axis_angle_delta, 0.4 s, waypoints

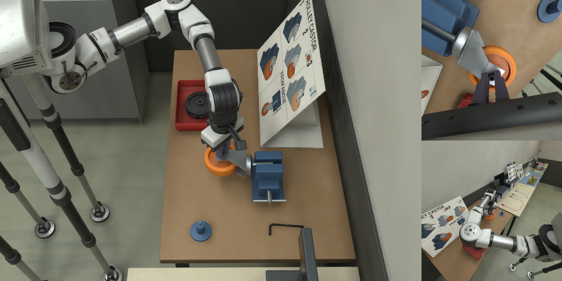R 610 -273 126, -2 1 -100, -88 -48 1, 12. Camera 425 -947 1150, 13 57 -81, 97 -26 -3

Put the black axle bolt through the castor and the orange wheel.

position: 0.0 0.0 -0.2; rotation: 0.13 0.96 0.24 0.1; gripper: 2.2
